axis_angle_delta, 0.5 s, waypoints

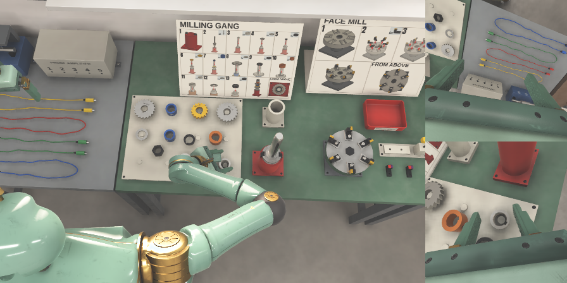R 389 -393 52, 30 -65 -70, -91 -41 -2, 59. L 481 156 415, 0 0 -100, 0 100 0, 110. Base. Camera 11 -350 1301, 34 0 -94, -5 -100 -1

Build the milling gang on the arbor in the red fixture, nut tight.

right position: 0.0 -0.3 -3.2
left position: 0.0 0.0 0.0
base: 0.0 0.0 0.0
